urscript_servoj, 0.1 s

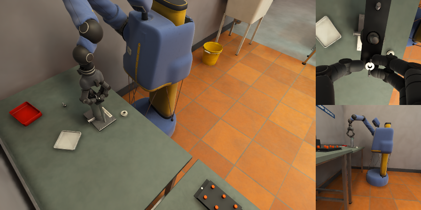R joints 141 -5 -107 100 -57 46 10, 543 278 1007, -1 0 -100, -98 -20 1, 13, tips 0 -20 159, 15 16 160, -15 16 160. Torso joints 449. Base. Camera 705 942 1697, -42 -50 -76, -79 61 4
servoj([2.4531, -0.0924, -1.8647, 1.7526, -0.9929, 0.7959, 0.1750])
rq_move(233)
set_thumb([0.000, -0.020, 0.159])
set_index([0.015, 0.016, 0.160])
set_middle([-0.015, 0.016, 0.160])
set_torso([0.449])
set_base([0.000, 0.000, 0.0000])

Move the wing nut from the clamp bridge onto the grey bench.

rq_move(244)
set_thumb([0.000, -0.016, 0.159])
set_index([0.015, 0.011, 0.160])
set_middle([-0.015, 0.014, 0.160])
